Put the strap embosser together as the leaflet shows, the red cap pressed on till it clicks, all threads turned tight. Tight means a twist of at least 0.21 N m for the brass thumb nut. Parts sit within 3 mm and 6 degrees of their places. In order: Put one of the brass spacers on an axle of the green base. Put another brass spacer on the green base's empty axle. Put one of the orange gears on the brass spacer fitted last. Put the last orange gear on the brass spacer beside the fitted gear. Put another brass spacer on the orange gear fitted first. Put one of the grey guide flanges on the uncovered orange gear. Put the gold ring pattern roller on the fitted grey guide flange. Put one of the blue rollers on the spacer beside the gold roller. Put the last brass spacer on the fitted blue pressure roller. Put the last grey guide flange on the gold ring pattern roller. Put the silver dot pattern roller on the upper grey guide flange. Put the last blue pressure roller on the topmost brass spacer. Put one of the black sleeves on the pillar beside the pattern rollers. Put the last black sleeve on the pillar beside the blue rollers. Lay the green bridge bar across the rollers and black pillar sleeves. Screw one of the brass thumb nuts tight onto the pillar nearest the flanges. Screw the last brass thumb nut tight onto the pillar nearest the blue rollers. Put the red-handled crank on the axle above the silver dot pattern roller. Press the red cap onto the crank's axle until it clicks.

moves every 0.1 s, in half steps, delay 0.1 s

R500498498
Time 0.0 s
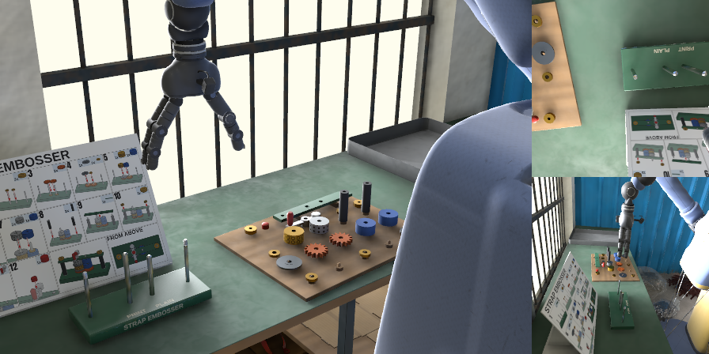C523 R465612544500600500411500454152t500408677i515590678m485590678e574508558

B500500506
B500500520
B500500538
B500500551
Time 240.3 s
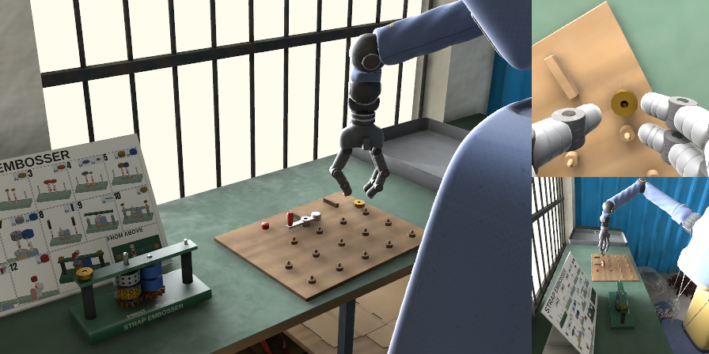C523 R560674634499600500599501513034t500471676i515528678m485528678e657546606

hold
hold
hold
hold
hold
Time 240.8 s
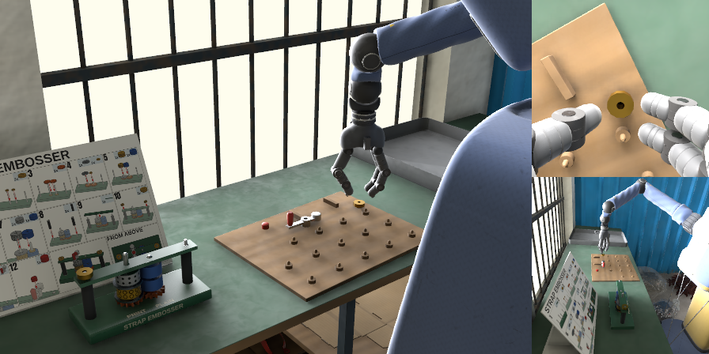C523 R560674634500600500599500513034t500471676i515528678m485528678e656546606

R497496496
hold
hold
hold
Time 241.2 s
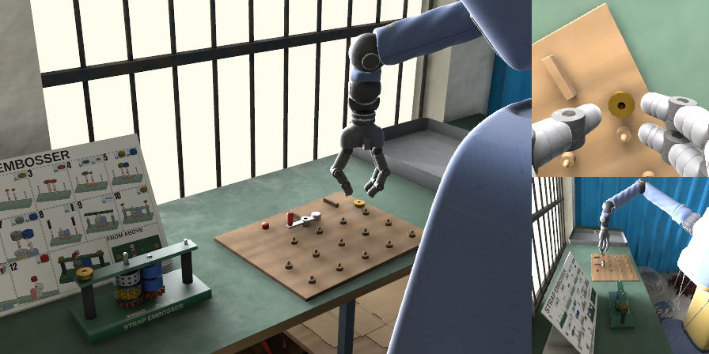C523 R559674634500600500599500513034t500471676i515528678m485528678e656546606

R498520498e502530512
R497540496e503556520
R498544498e506564521
R500530498e509556517
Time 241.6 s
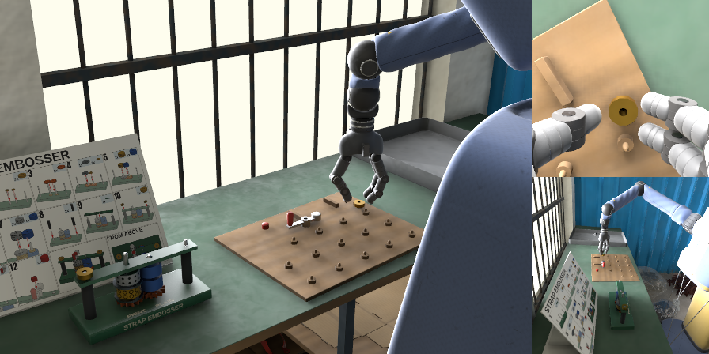C523 R559681634500600500599500513034t500471676i515528678m485528678e657554609

R499514496e506534509
hold
Rt500499500
Rt500499501
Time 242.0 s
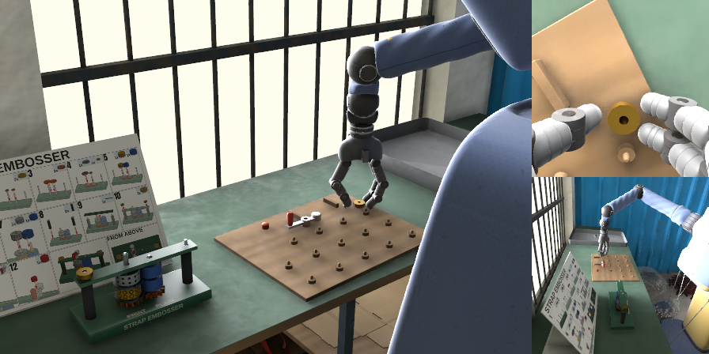C523 R559682634500600500599500513034t500472676i515527678m485528678e657558610

Rt500502501i500497500m500496500
Rt500503500i500496500m500495500
R502500498t500504500
Rt500504500i500496500m500495500
Rt500504500i500496500m500495500
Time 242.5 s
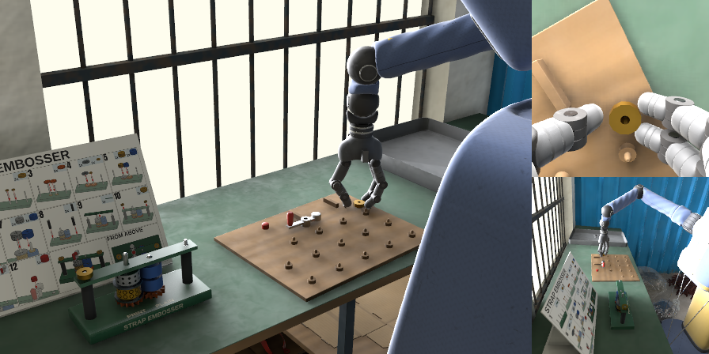C523 R559682634500600500599500513027t500474676i515524678m485524678e658558610

Rt500504500i500496500
Rt500504500i500496500m500495500
Rt500504500i500496500m500495500
Rt500499500i500496500m500501500
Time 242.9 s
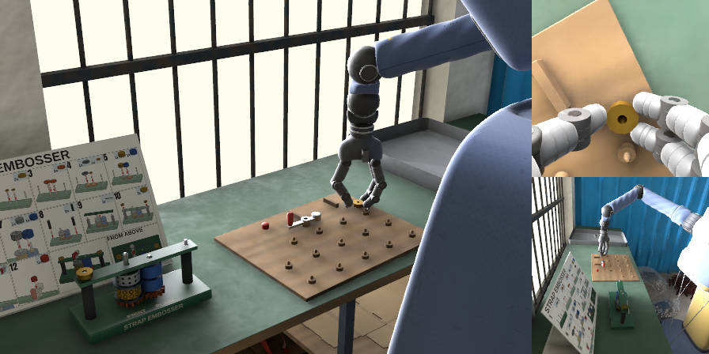C523 R559682634499600500599501513020t500477677i515519678m485520678e658558610

Rt500501500i500501500m500499500
Rt500504499i500499500m500497499
R501490496t500507498i500497499m500495499
R499480494t500509497i500495498m500493498
R490466488500496500500t500506498m500494498
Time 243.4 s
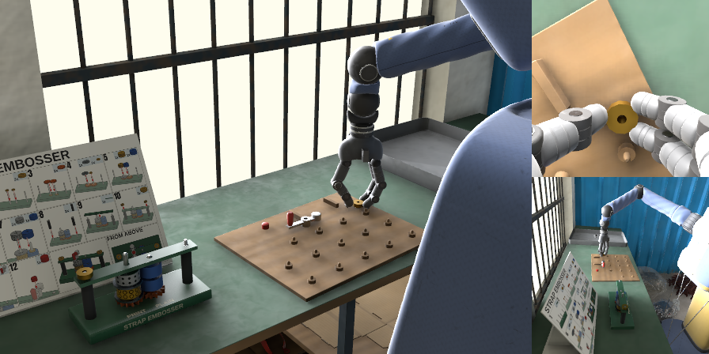C523 R559681634500600500599500513018t500478676i515518678m485520678e658558609

R475460476500490500500i500496499
R451462452500480500500i500497499
R429468429500470500500e438472503
R415472417500466500500t500505499e421468504
